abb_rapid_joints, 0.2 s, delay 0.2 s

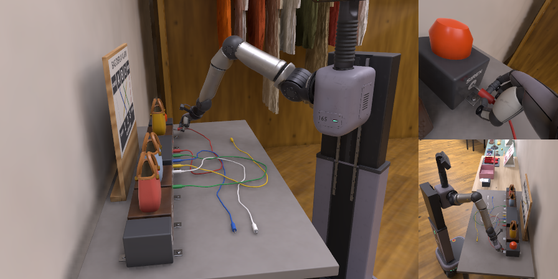R joints 152 51 -65 96 15 17 43, 197 -694 30, 41 -25 -87, -51 -86 1, 4, tips 15 27 90, 15 49 92, 6 38 53, -8 37 47. Torso joints 766. Base. Camera 1209 510 562, -66 -66 -35, -70 72 -4
MoveAbsJ [152.4,51.2,-65.2,96.0,14.8,17.4,42.8], vmax, fine, tool0;
g_MoveTo 4.0;
Set_thumb [14.9,26.6,90.2];
Set_index [15.2,48.9,91.6];
Set_middle [5.5,37.6,52.6];
Set_ring [-8.4,36.5,47.2];
Set_torso [765.5];
Set_base [0.0,0.0,0.0];

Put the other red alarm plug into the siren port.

MoveAbsJ [151.0,51.3,-64.1,94.8,15.8,16.7,42.6], vmax, fine, tool0;
g_MoveTo 0.0;
Set_thumb [16.0,36.8,85.9];
Set_index [17.3,38.8,86.4];
Set_middle [5.5,37.6,52.5];
Set_ring [-8.3,36.3,47.6];
